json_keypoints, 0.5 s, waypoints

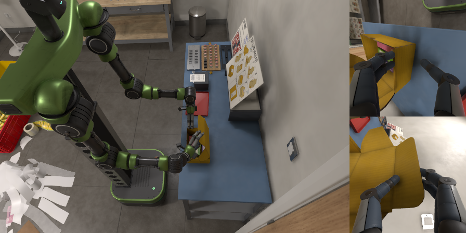R 546 -47 1046, 56 83 7, -11 -1 99, 34, tips 0 -26 145, 12 26 147, -12 24 147. L 483 132 867, 0 -65 -76, 1 76 -65, 53, tips 0 35 146, 12 -35 147, -12 -35 147. Base. Camera 525 -635 2155, -10 54 -83, 99 5 -9
{"right": {"points": [479.6, -146.0, 1037.5, 549.2, -46.4, 1018.6, 543.2, -46.7, 1072.5], "thumb": [0.0, -25.9, 145.4], "index": [11.5, 26.4, 147.3], "middle": [-11.5, 24.4, 146.6]}, "left": {"points": [484.0, 210.2, 958.3, 483.8, 160.3, 843.3, 483.1, 104.6, 890.6], "thumb": [0.0, 35.4, 145.7], "index": [11.5, -34.8, 146.6], "middle": [-11.5, -34.7, 146.8]}, "base": [0.0, 0.0, 0.000]}

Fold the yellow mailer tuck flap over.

{"right": {"points": [448.9, -145.1, 970.5, 520.9, -46.5, 983.4, 494.0, -46.3, 1027.8], "thumb": [0.0, -25.2, 146.1], "index": [11.5, 22.4, 145.3], "middle": [-11.5, 24.9, 147.0]}, "left": {"points": [483.4, 209.7, 955.9, 482.6, 154.8, 845.3, 482.2, 110.6, 882.4], "thumb": [0.0, 35.8, 145.8], "index": [11.5, -27.8, 146.7], "middle": [-11.5, -29.0, 146.5]}, "base": [0.1, 0.1, 0.000]}
